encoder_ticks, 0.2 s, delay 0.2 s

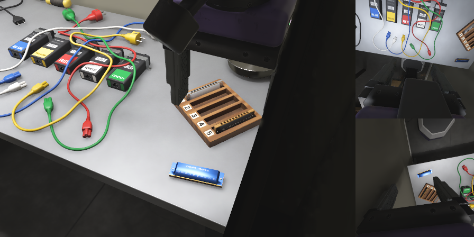R joints 170 -2 -24 89 155 98 126, 457 -383 272, 0 0 -100, 0 100 0, 94. L joints 132 -12 29 26 37 -136 74, 584 56 303, 0 0 -100, 0 -100 0, 94. Torso joints 663. Camera 211 -451 502, 63 32 -71, 43 -90 -2
3978,2031,1780,3062,3817,3168,3483,94,3555,1917,2373,2340,2465,504,2895,94,663

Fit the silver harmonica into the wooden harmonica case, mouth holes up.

3960,2041,1808,3039,3810,3153,3445,81,3550,1915,2373,2333,2468,498,2898,94,663
